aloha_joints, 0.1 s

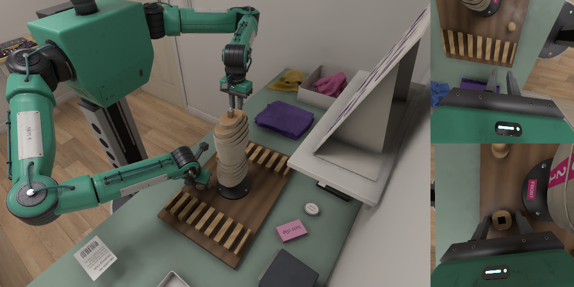R joints 63 36 -90 101 79 -63 -40, 516 -75 38, -8 34 -94, 98 22 0, 59. L joints 81 45 -84 115 84 -91 -21, 520 178 220, 0 -1 -100, -100 0 0, 21. Torso joints 702. Base. Camera 931 -480 776, -46 57 -69, 82 57 -7
[1.417, 0.787, -1.469, 1.999, 1.467, -1.593, -0.370, 0.19, 1.108, 0.632, -1.565, 1.759, 1.376, -1.105, -0.702, 0.54, 0.702, 0.000, 0.000, 0.000]

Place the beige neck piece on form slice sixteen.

[1.417, 0.786, -1.470, 1.999, 1.467, -1.593, -0.370, 0.19, 1.108, 0.632, -1.565, 1.759, 1.377, -1.105, -0.702, 0.25, 0.702, 0.000, 0.000, 0.000]
